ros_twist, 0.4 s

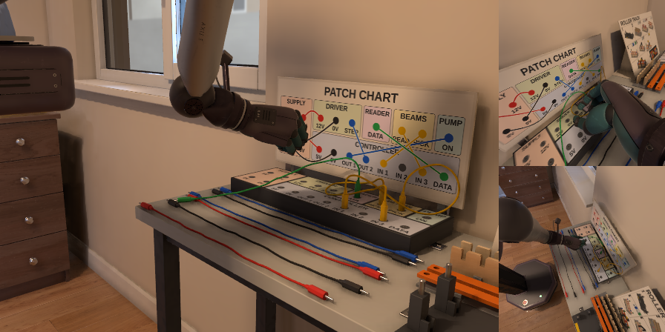R 572 -70 151, 74 29 -61, 47 -87 15, 5, tips 16 32 124, 16 62 126, 6 44 74, -10 40 66, -21 39 59. Base. Camera -98 -701 332, 64 73 -25, 75 -66 1

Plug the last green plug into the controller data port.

twist: {linear: {x: -0.044, y: 0.075, z: -0.030}, angular: {x: -0.18, y: -0.04, z: 0.68}}
gripper: {position: 0.005}
thumb: {thumb_x: 0.000, thumb_y: 0.000, thumb_z: 0.000}
index: {index_x: 0.000, index_y: 0.000, index_z: 0.000}
middle: {middle_x: 0.000, middle_y: 0.000, middle_z: 0.000}
ring: {ring_x: 0.000, ring_y: 0.000, ring_z: 0.000}
little: {little_x: 0.000, little_y: 0.000, little_z: 0.000}
cmd_vel: {linear: {x: 0.000, y: 0.000}, angular: {z: 0.000}}
